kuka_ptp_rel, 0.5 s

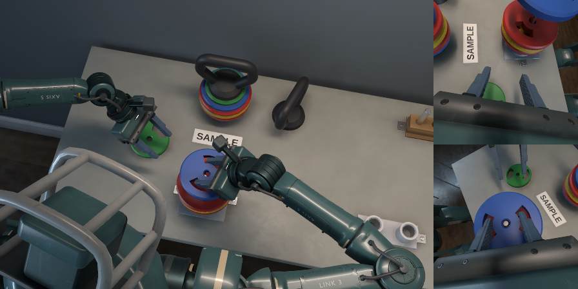R joints 87 75 -92 138 -84 49 -15, 341 -137 164, 17 61 -77, 96 -27 0, 49. L joints 89 34 -104 99 -59 48 -56, 415 -3 101, -18 -62 -76, -96 27 1, 56. Torso joints 390. Base. Camera -74 -231 1335, 38 7 -92, 19 -98 1

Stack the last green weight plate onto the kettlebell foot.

R: PTP_REL {A1 0.01, A2 -0.30, A3 0.10, A4 0.20, A5 -0.36, A6 0.00, A7 0.67}
R: GRIP(38.9)
L: PTP_REL {A1 -6.34, A2 -6.02, A3 5.21, A4 -23.06, A5 7.13, A6 22.19, A7 -30.97}
